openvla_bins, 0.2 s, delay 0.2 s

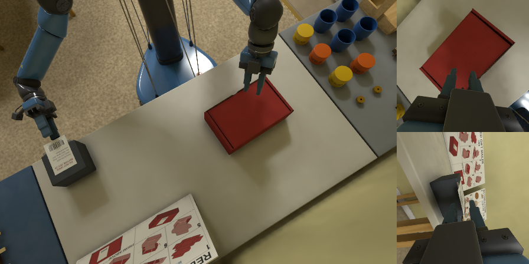R -497 8 764, 51 83 -21, -2 -24 -97, 30. L 173 -139 719, 3 69 72, -89 -31 33, 30. Base. Camera 804, -3 -26 -96

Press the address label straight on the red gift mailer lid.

132 136 126 128 128 128 81 128 128 128 128 128 128 81 128 128 128
